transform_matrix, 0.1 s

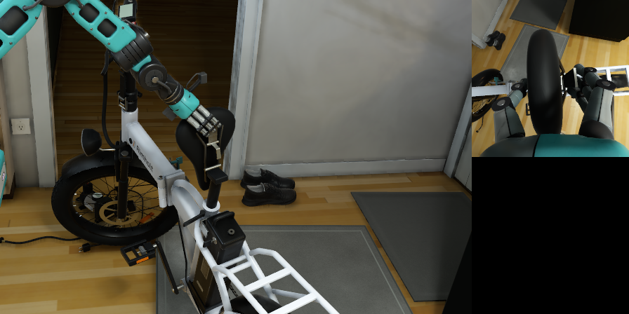R 647 153 979, 68 22 -70, 30 -95 -1, 63, tips 0 -39 123, 19 40 124, 0 39 123, -19 33 123. Camera 368 -1162 1612, 24 85 -48, 97 -22 9
matrix: 0.670 0.298 0.680 0.647 0.202 -0.954 0.220 0.153 0.714 -0.010 -0.700 0.979; gripper: 0.063; thumb: 0.000 -0.039 0.123; index: 0.019 0.040 0.124; middle: 0.000 0.039 0.123; ring: -0.019 0.033 0.123

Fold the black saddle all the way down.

matrix: 0.667 0.300 0.683 0.647 0.202 -0.954 0.221 0.154 0.718 -0.010 -0.696 0.980; gripper: 0.041; thumb: 0.000 -0.006 0.114; index: 0.019 0.023 0.122; middle: 0.000 0.017 0.120; ring: -0.019 0.015 0.120
